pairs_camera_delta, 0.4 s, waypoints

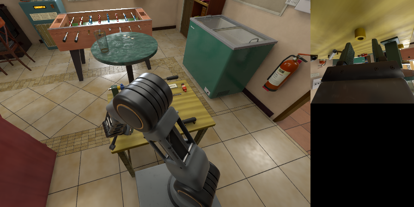R -160 142 734, 13 20 97, -97 -19 17, 48. Camera 692, 0 -66 -75

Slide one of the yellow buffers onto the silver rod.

position x=+0 y=+15 z=+16 rotation rx=+0.0 ry=-0.4 rz=+0.3 grip=-40
